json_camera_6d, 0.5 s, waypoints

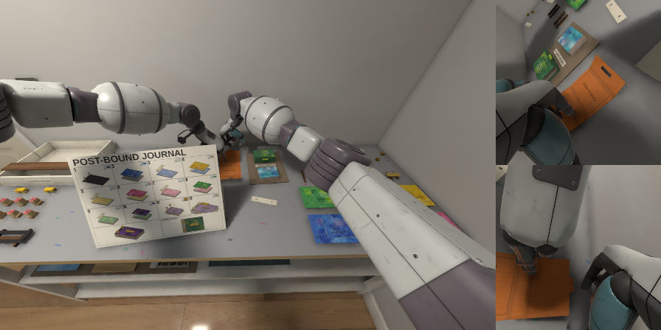R -62 -102 870, 33 67 67, -85 -10 52, 33, tips 23 21 137, 24 95 139, 9 54 93. L -178 -36 809, -26 56 79, -96 -12 -24, 84, tips 22 14 152, 22 -127 154, 8 -54 93. Base. Head 5 43. Camera 570, 0 -73 -68
{"right": {"position": [-0.062, -0.102, 0.870], "rotation": [-0.411, 0.738, -0.535, -0.849, -0.097, 0.520], "gripper": 0.033, "thumb": [0.023, 0.021, 0.137], "index": [0.024, 0.095, 0.139], "middle": [0.009, 0.054, 0.093]}, "left": {"position": [-0.178, -0.036, 0.809], "rotation": [0.038, 0.823, -0.567, -0.965, -0.118, -0.236], "gripper": 0.084, "thumb": [0.022, 0.014, 0.152], "index": [0.022, -0.127, 0.154], "middle": [0.008, -0.054, 0.093]}, "base": [0.000, 0.000, 0.000], "head": [0.088, 0.749]}

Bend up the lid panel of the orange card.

{"right": {"position": [-0.062, -0.081, 0.889], "rotation": [-0.404, 0.741, -0.537, -0.853, -0.092, 0.514], "gripper": 0.033, "thumb": [0.023, 0.021, 0.137], "index": [0.024, 0.095, 0.139], "middle": [0.009, 0.054, 0.093]}, "left": {"position": [-0.178, -0.036, 0.809], "rotation": [0.038, 0.823, -0.567, -0.965, -0.118, -0.236], "gripper": 0.085, "thumb": [0.021, 0.013, 0.152], "index": [0.022, -0.129, 0.153], "middle": [0.008, -0.054, 0.093]}, "base": [0.000, 0.000, 0.000], "head": [0.088, 0.746]}
